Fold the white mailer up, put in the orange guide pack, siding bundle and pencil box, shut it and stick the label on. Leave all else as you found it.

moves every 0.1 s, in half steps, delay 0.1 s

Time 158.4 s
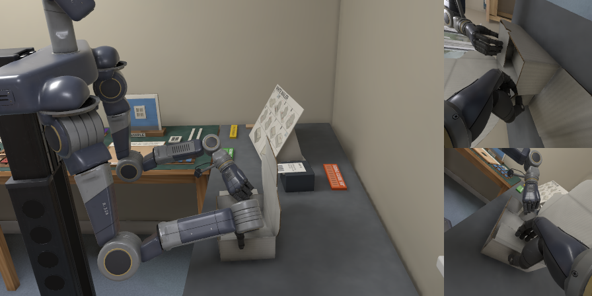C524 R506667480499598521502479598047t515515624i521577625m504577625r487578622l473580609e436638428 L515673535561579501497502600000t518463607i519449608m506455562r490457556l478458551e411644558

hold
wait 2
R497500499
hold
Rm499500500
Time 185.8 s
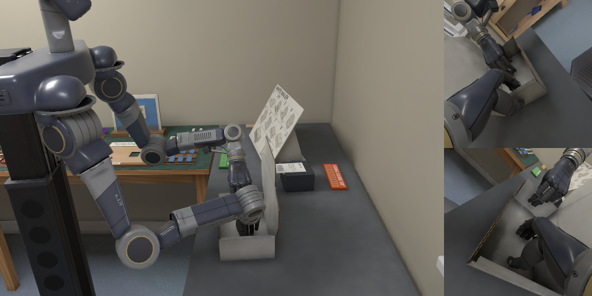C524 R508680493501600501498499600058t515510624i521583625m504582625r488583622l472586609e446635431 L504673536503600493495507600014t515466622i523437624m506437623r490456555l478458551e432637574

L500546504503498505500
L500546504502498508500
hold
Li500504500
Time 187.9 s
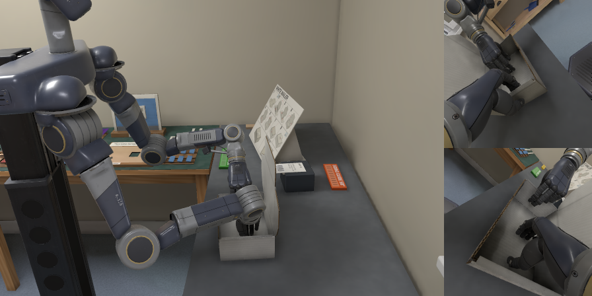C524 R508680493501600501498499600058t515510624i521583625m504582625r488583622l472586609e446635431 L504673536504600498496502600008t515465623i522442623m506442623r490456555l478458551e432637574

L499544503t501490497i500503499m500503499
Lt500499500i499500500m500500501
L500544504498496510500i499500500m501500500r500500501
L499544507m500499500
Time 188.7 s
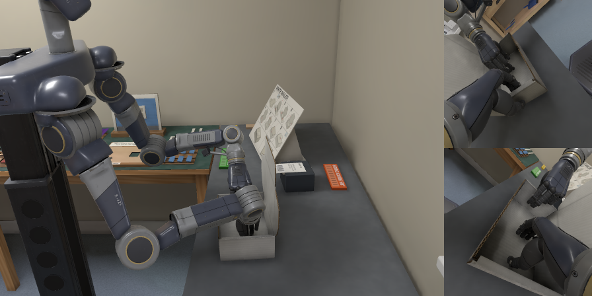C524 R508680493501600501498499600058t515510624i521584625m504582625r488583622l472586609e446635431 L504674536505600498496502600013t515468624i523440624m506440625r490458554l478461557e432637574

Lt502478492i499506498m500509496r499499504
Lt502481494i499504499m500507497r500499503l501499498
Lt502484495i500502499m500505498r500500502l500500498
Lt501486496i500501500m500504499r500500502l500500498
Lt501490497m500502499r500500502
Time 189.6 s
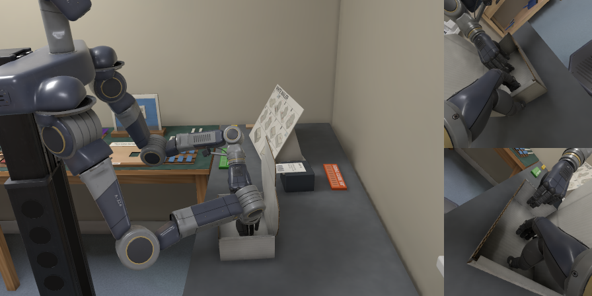C524 R508680493501600501498499600058t515511624i521584625m504582625r488583622l472586609e446635431 L504675535505600499496501600016t515472624i523440624m506440624r490457552l479460554e432637574

Li500499500r500500501
L499534512496496511500r500500502
L499526512t500498499i500501500
L497518512495498509500
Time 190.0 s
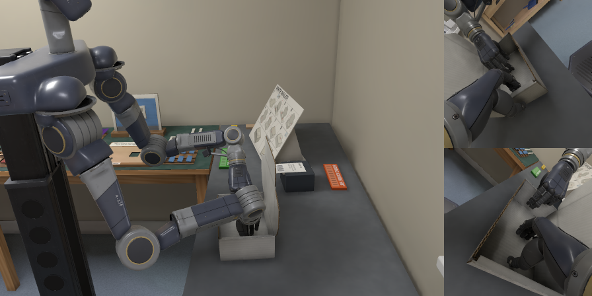C524 R508680493501600501498499600057t515511624i521584625m504582625r488583622l472586609e446635431 L504675535503600499496501600019t514473624i523439624m506438624r490457552l478460555e432637574

L499512512493498508500r500500503
L500504509r500500503
L499498507494496505500t501498500r500500504
L500494504
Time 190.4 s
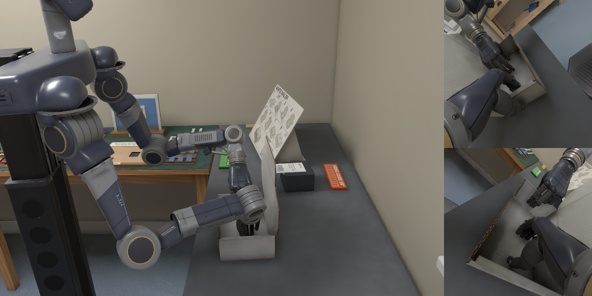C524 R508680493501600501497499600058t516510624i521583625m504582625r488583622l472586609e446635431 L504673535501600496495504600018t515471624i523439624m506438624r490457555l478460555e432637574

L501490502495498503500t501500500
L503488501t500501500
L503490501496500502500i500502499r500500499
hold
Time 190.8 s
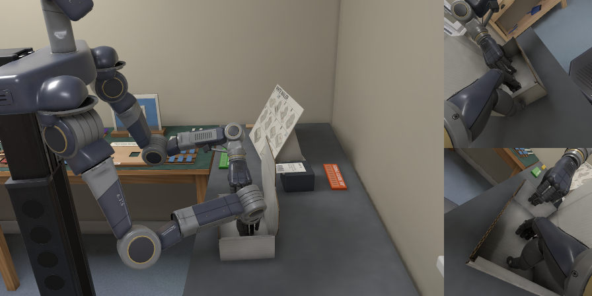C524 R508680494501600501497499600058t516509624i521583625m504582625r488583622l472586609e446635431 L504671536500600493495507600018t515471624i523439624m506438624r490457556l478460555e433637574

Lr500500498
Li500503499
Lt500497501i501496501m500499501r500503511l501501505
L503504501t500496501m500498501
L501504502498500501500t500495500
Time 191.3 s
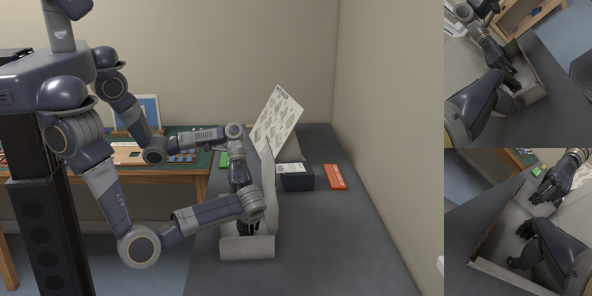C524 R508680494501600501497499600058t516509624i521583625m504582625r488583622l472586609e446635431 L504671536500600493495507600019t515470625i524436625m507436625r491460564l479461559e433637574

L501506502496500500500t500496499i499500500m500502499
L501506502t501490497i499505499m499507498r500499498l500500498
L503506501498500501500t501484494i499508498m499511496r500500497
L503506501498500501500t501483494i499508498r500500497l501500497
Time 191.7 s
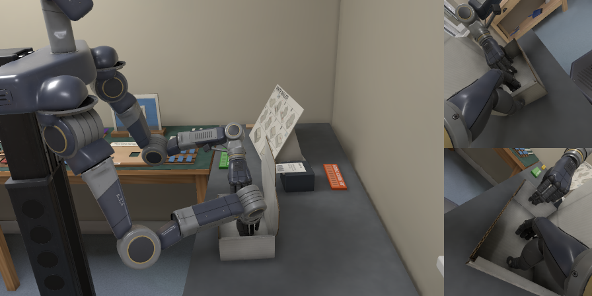C524 R508680494501600501497499600058t516509624i521583625m504582625r488583622l472586609e446635431 L504671536500600491495509599011t515465624i523439624m506439624r490459564l479461558e432637574

Lt501484494i499506498m500509496r500500497
Li500503499m500506498l501500497
L501506497t501485495r500500497
L501508497i500503500l500500498
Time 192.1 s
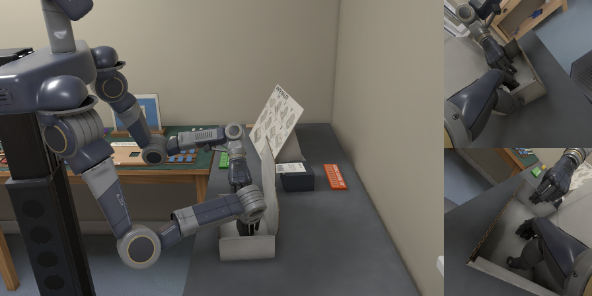C524 R508680494501600501497499600058t516509624i521583625m504582625r488583622l472586609e446635431 L504672537501600490495510599005t515463623i523443623m506443623r491459561l479461555e432637574

L501514497m500506498r499500497l500500498
L503518496501500502500l500500498
L501524497r500499497l500499498
L501528497504500503500
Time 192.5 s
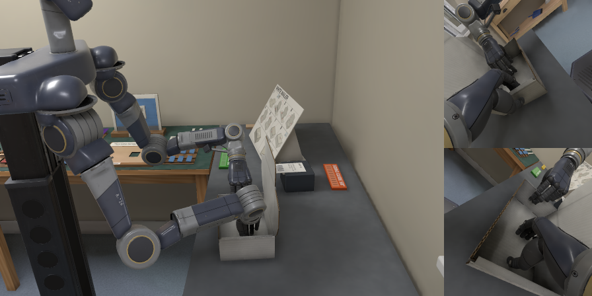C524 R508680493501600501498499600058t516509624i521583625m504582625r488583622l472586609e446635431 L504672537501600490495510599004t516463623i523443624m507443623r490458558l479460553e432637574

L501532497t501485494i499503498m499505498r500499498l500499499
L501534497504500503500l500499499
L501536497
L501538497503498505500
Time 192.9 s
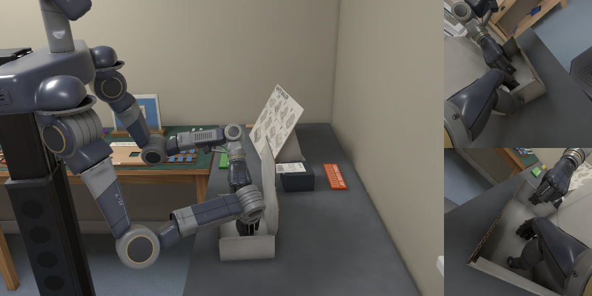C524 R508680493501600501498499600058t515510624i521583625m504582625r488583622l472586609e446635431 L504673537503600493496507600005t516463623i522443623m506443623r490456556l478459551e432637574

L501542497503498507500l500499500
L499544498503498507500
hold
hold
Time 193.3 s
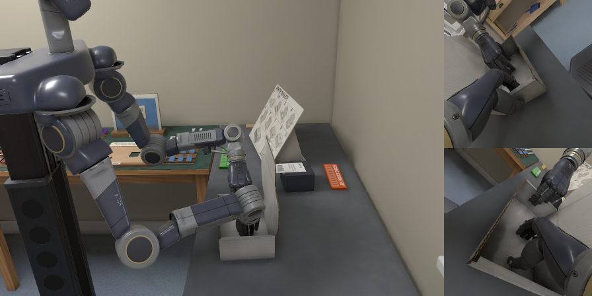C524 R508680493501600501498499600058t515510624i520583625m504582625r488583622l472586609e446635431 L504673536504600495496505600005t516464623i522444623m506444623r490456555l478458551e432637574

hold
hold
Li500502500
Li500503499
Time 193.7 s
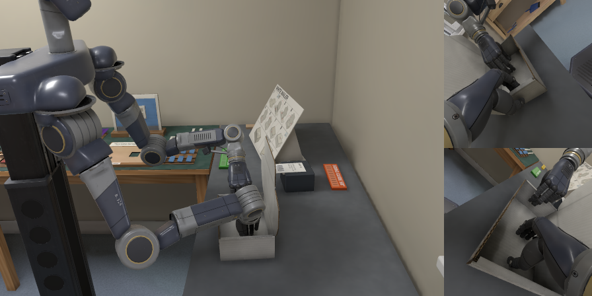C524 R508680493501600501498499600058t515510624i520583625m504582625r488583622l472586609e446635431 L504673536504600495496505600005t516464623i522444623m506444623r490456555l478458551e432637574

Lt500494498i500501499m500502499r500500501
Lt500499500i500500499m500501500
L500542500502498508500t500499500m500500501r500500501
L498542501504498509500m500499500r500500501
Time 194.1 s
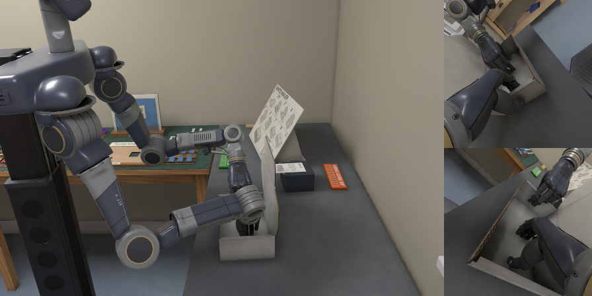C524 R508680493501600501498499600058t515510624i521583625m504582625r488583622l472586609e446635431 L504674536504600496496504600008t516467624i522444622m506444623r490457554l478458551e432637574

Li500501501m500500499
Li500502501r500500502
Lt500495498
Lt500494498
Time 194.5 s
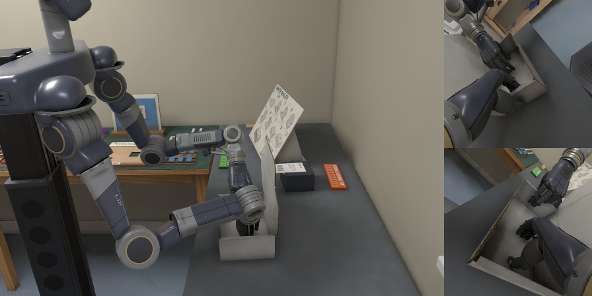C524 R508680493501600501498499600058t515510624i521584625m504582625r488583622l472586609e446635431 L505674536505600497495503600008t516468624i522446623m506444622r490457552l478458551e432637573

Lt500493498
L498538505501498511500t500492498
Lt500491498m500500501r499499504
R497534499 Lt500495498i500496500m500495501
R497516499t500500501i501500500m500501500r500501500e495500494 L498528505501498511500t500501499i500490501m500489501r499500509l500500502
R497490499t500499500i500501500m500503500r500502500l500501500 L497518504t499503500i501489502m500489502r500501514l501502505
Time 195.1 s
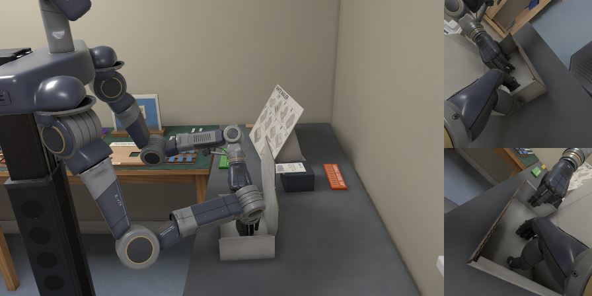C524 R508680493501600501498499600058t515510624i520584625m504582625r488583622l472586609e446635431 L504674536505600498495502600010t516468623i522444623m506441623r490457553l478458551e432637573

R500452500t501497500i500502500r500503500l501500501 L497506504502500510500t499505500i501491502r500500513l501503504
R500414500i500502500m500503501 L497492504t499506501i501494501m500496501r500502514l501502504
R496394495502502499500l500502500 L496470500503498505500t500510501i500491500m500492500r499499513l500500503
R490392483502506499500t500497500i500503500m500503500r500503500l500503499 L495444498t500509501r499498511e517488512
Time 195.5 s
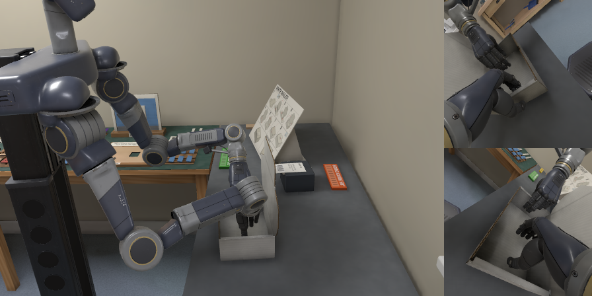C524 R508668493500600502497498600063t515508624i521585625m504586625r488586622l473586610e448633428 L505672536501600500495500600027t515474624i524432625m506431625r490459567l478461557e433637574

R478412449504514500500l499504499 L493426499501490502500i500495500r500499502l501500502e513488514
R466440414509524500500 L489422501501478502500r501501496l501500501
R458462398509530500500l500501500 L486442502500464500500r501502495
R457474392508532498500 L483468501498456501500t500504500i500496500m500497500l500500501
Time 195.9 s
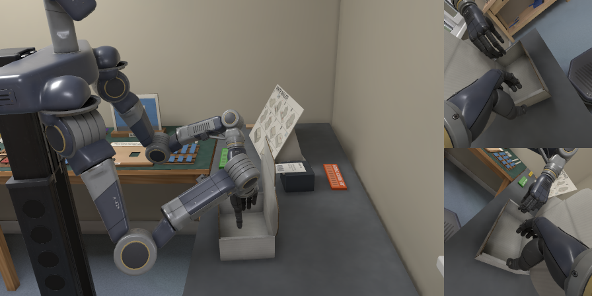C524 R503650480501600507511493599067t515506624i521588625m504588625r488589622l472591609e437636425 L503656536500600501483499599041t515481624i523425625m506425625r490458570l479460559e433637575

R457480390508532498500 L483484501498452501500t500512500i500488500m500488500r500500498
R457482390509532500500 L484488503499452498500t500515500i500485500m500485500r500500498
R454488389508534498500 L484490503499452498500t500511500
R450496391507536497500t500497500i500503500m500503500r500503500l500503499 L483490501500452500500r500501499
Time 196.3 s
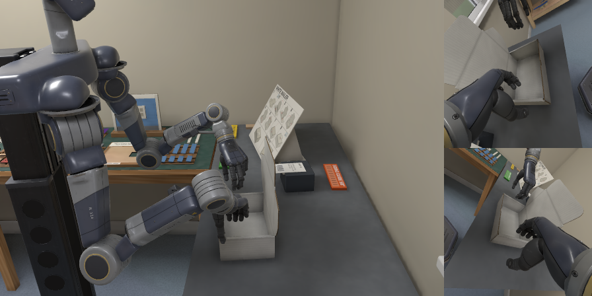C524 R494645456505599513535486593068t515506624i521588625m504588625r488589622l473591609e422641431 L500652537501600500449501586067t515494625i523412625m506412625r490459567l479460560e423641570

R447504392507538497500t500492500i500508500m500508500r500508500l500506497 L483490501500452500500r500501499
R445512393506540495500r500507500 L483490501500452500500
R445516393507540492500 L483490501500452500500
R445514393507540492500 L483490501500452500500
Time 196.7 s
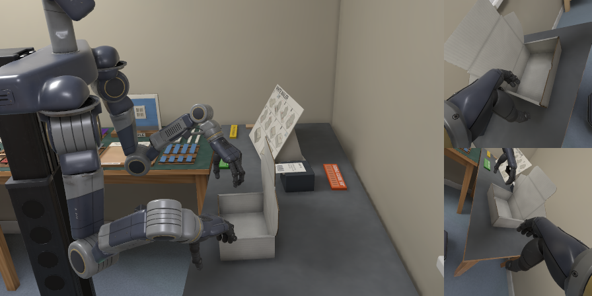C524 R483646432514598516560478577082t515499624i521595625m504596625r488596622l473593608e414644441 L496650537501600499421501561073t515497625i523410625m506409625r490460566l479460560e414643564

R445514393506540495500 L483490501500452500500
R445516393506540495500 L483490501500454500500
R445516398507538492500 L484490503502456499500
R449514407506536493500e507500488 L486492502502462499500
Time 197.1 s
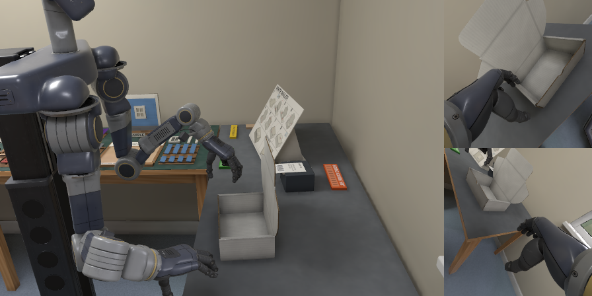C524 R472648409525596516579470554083t515498624i521596625m504596625r488596622l473593608e413644442 L493647537501600500404501529073t515497625i523410625m506409625r490460566l479460560e409644560

R461510428505528496500e512500488 L489494501499472498500
R475506452503518496500 L493496503499480498500
R486504476502510499500 L495498503500490500500
hold
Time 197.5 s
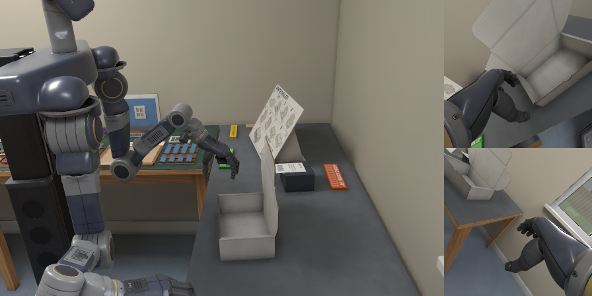C524 R465650394531594515586465538083t515498624i521596625m504596625r488596622l473593608e415644440 L491646538502600500400502509073t515497625i523410625m506409625r490460566l479460560e407644559

L498500501500500500500
hold
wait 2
L497500504
L495500504
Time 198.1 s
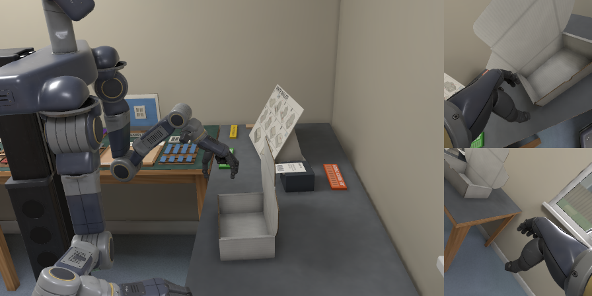C524 R465650394531594514586466537083t515498624i521596625m504596625r488596622l473593608e415644440 L491646537502600500400502509073t515497625i523410625m506409625r490460566l479460560e407644559

hold
L496498502
hold
L498500501
B501501500
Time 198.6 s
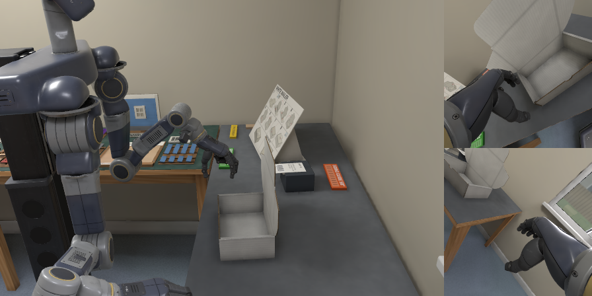C524 R465651394531594514586466537083t515498624i521596625m504596625r488596622l473593608e415644440 L491646538502600500400502509073t515497625i523410625m506409625r490460566l479460560e407644559

B504507500
B511516500
B518526500
B524535500
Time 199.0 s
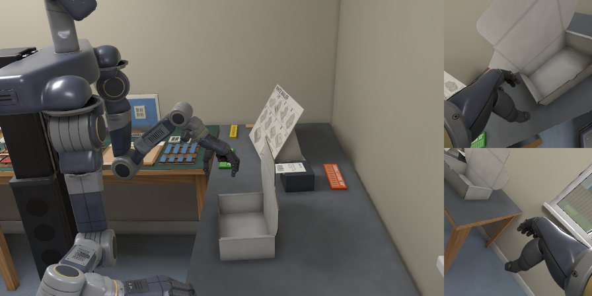C524 R468651400531594515586465537083t515498624i521596625m504596625r488596622l473593608e418644447 L494645544502600501400502509073t515497625i523410625m506409625r490460566l479460560e410644566

R503498507498500501500 B529542500
B533547500
B536551500
B536552500
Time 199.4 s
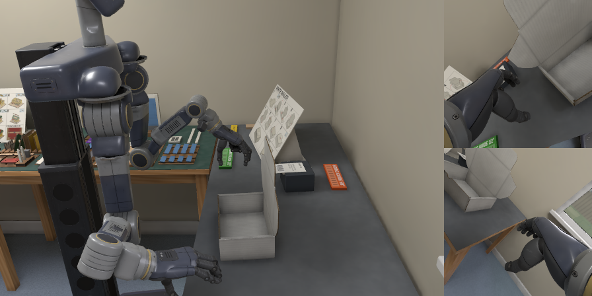C524 R481651422531594514586466537083t515498624i521596625m504596625r488596622l473593608e431644468 L507646566502600500400502509073t515497625i523410625m506409625r490460566l479460560e423644587

B536551500
B534549500
B531545500
B526538500
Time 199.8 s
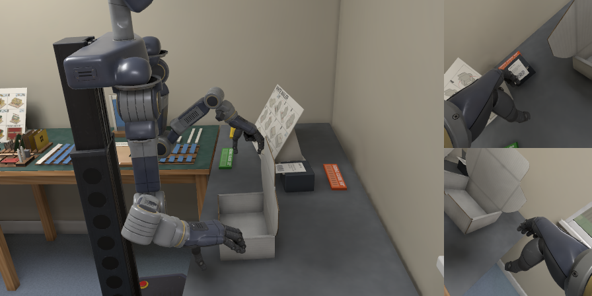C524 R495650446531594514586466537083t515498624i521596625m504596625r488596622l473593608e444644491 L520646590502600500400502509073t515497625i523410625m506409625r490460566l479460560e436644611

B521530500
B515521500
B508512500
hold
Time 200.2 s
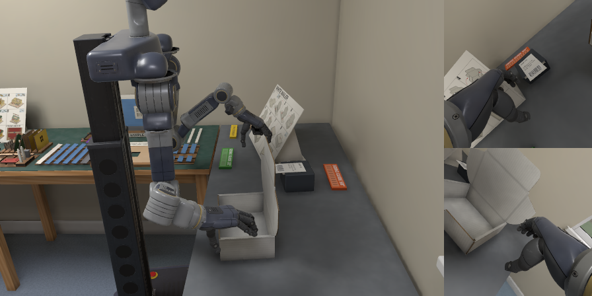C524 R501650457531594514586466537083t515498624i521596625m504596625r488596622l473593608e450644502 L526646601502600500400502509073t515497625i523410625m506409625r490460566l479460560e442644621

hold
hold
hold
hold
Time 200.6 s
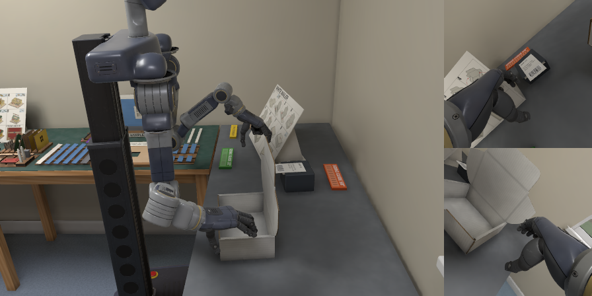C524 R500651456531594514586466537083t515498624i521596625m504596625r488596622l473593608e450644502 L526646599502600500400502509073t515497625i523410625m506409625r490460566l479460560e442644621

hold
hold
hold
L524502486
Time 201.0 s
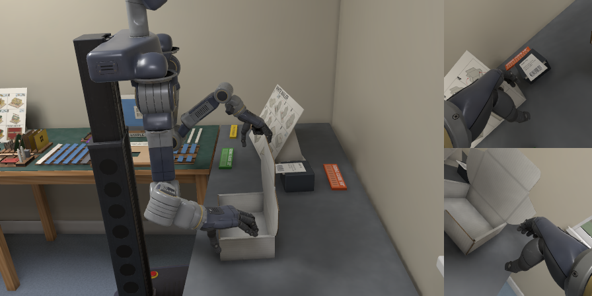C524 R500651456531594514586466537083t515498624i521596625m504596625r488596622l473593608e450644502 L526646600502600500400502509073t515497625i523410625m506409625r490460566l479460560e442644621

L556506473
L583510461
L601514452500498500500
L609514450
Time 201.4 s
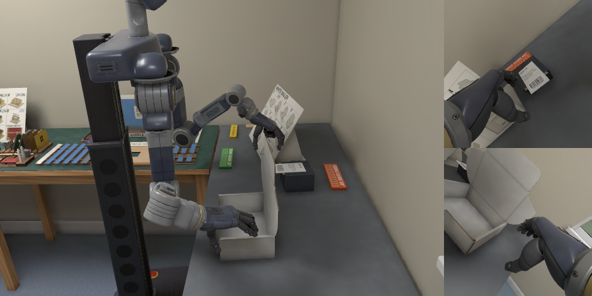C524 R500651456531594514586466537083t515498624i521596625m504596625r488596622l473593608e450644502 L543648592501600501400501508073t515497625i523410625m506409625r490460566l479460560e461641627

L612512456
L616512474
L622514491
L624514501
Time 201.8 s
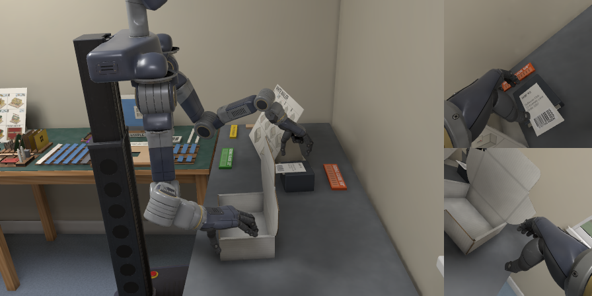C524 R500651456531594514586466537083t515498624i521596625m504596625r488596622l473593608e450644502 L570652585501600501400501508073t515497625i523410625m506409625r490460566l479460560e482632626

L622516506
L615518509
L606522509
L583524512
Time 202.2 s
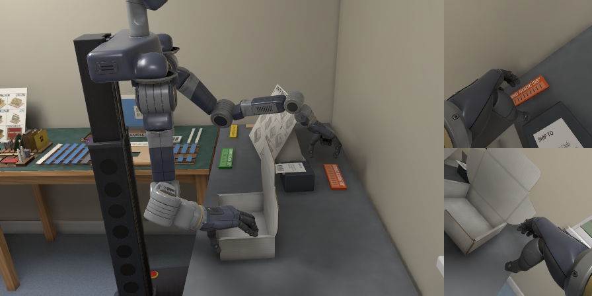C524 R500651456531594514586466537083t515498624i521596625m504596625r488596622l473593608e450644502 L593655586501600500400501508073t515497625i523410625m506409625r490460566l479460560e495621623

L554524512
L527514509
hold
L497500504
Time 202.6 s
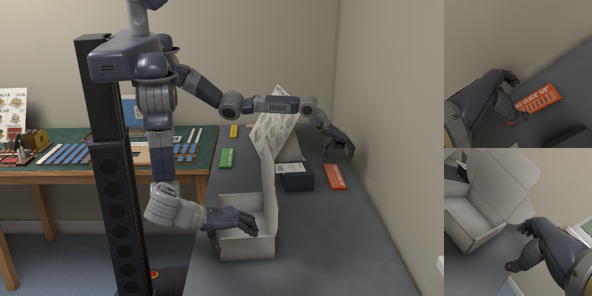C524 R500651456531594514586466537083t515498624i521596625m504596625r488596622l473593608e450644502 L604659588501600500400501508073t515497625i523410625m506409625r490460566l479460560e503612619

hold
L497502504i500501500
L499514503499500498500t500499500m500501500
L499534503
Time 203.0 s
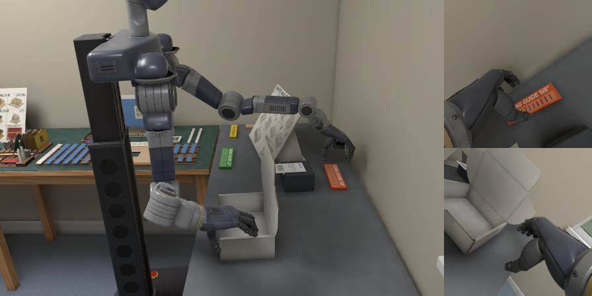C524 R500651456531594514586466537083t515498624i521596625m504596625r488596622l473593608e450644502 L604660588502600500400502508072t515497625i523410625m506409625r490460566l479460560e503612619

L498554501499500498500
L500566500498502496500
L500564500
L499554503
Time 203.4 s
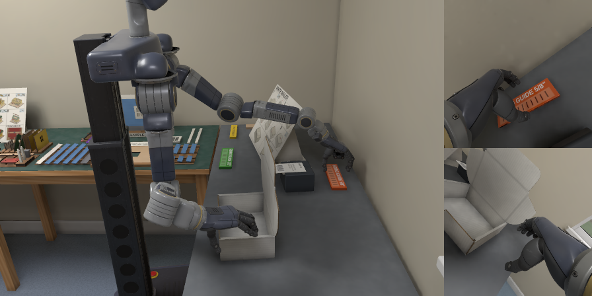C524 R500651456531594514586466537083t515498624i521596625m504596625r488596622l473593608e450644502 L604674588503600499400503509071t515496625i523410625m506410625r490460566l479460560e502613616

L498538501
L498526501
L498512501
hold
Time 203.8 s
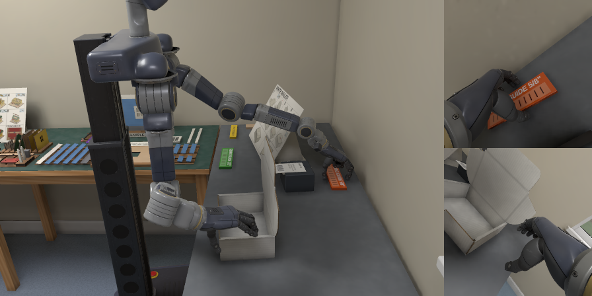C524 R500651456531594514586466537083t515498624i521596625m504596625r488596622l473593608e450644502 L605680588504600499400504509072t515497624i523410625m506410625r490460566l479460560e504611613

hold
Lt500497500i500505500m500503500
Lt500496500i500506500m500505500
Lt500495500i500506500m500505500
Li500506500m500505500
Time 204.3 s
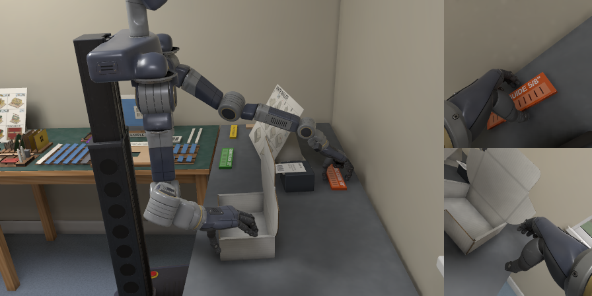C524 R500651456531594514586466537083t515498624i521596625m504596625r488596622l473593608e450644502 L604680588504600499400504509066t514496624i523415625m506414625r490460566l479460560e504611613

Lt501495500i500505500m500505500
Lt501495500i500505500m500505500
Lt501495500i500505500m500505500
Lt500494500i500505500m500505500
